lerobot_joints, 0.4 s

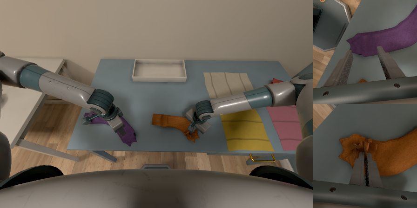R joints 70 43 -118 122 -129 65 -37, 396 -212 840, 0 0 -100, 77 63 0, 5. L joints 84 42 -121 139 59 -71 53, 362 190 959, 0 -1 -100, 78 63 0, 60. Torso joints 874. Base. Head 0 58. Camera 124 0 1585, 53 0 -85, 0 -100 0
{"right_j1.pos": 69.5, "right_j2.pos": 43.1, "right_j3.pos": -118.2, "right_j4.pos": 122.3, "right_j5.pos": -128.8, "right_j6.pos": 65.5, "right_j7.pos": -37.3, "right_grip.pos": 4, "left_j1.pos": 84.5, "left_j2.pos": 41.8, "left_j3.pos": -121.0, "left_j4.pos": 139.4, "left_j5.pos": 59.3, "left_j6.pos": -71.3, "left_j7.pos": 52.9, "left_grip.pos": 47, "t1.pos": 874.2, "forward.pos": 0.0, "left.pos": 0.0, "turn_left.pos": 0.0, "pan.pos": 0.0, "tilt.pos": 58.0}

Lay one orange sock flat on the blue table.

{"right_j1.pos": 69.3, "right_j2.pos": 43.1, "right_j3.pos": -118.4, "right_j4.pos": 122.6, "right_j5.pos": -129.1, "right_j6.pos": 65.8, "right_j7.pos": -37.0, "right_grip.pos": 16, "left_j1.pos": 84.5, "left_j2.pos": 41.8, "left_j3.pos": -121.0, "left_j4.pos": 139.4, "left_j5.pos": 59.4, "left_j6.pos": -71.3, "left_j7.pos": 52.9, "left_grip.pos": 47, "t1.pos": 873.9, "forward.pos": 0.1, "left.pos": -0.1, "turn_left.pos": 0.0, "pan.pos": 0.1, "tilt.pos": 57.9}
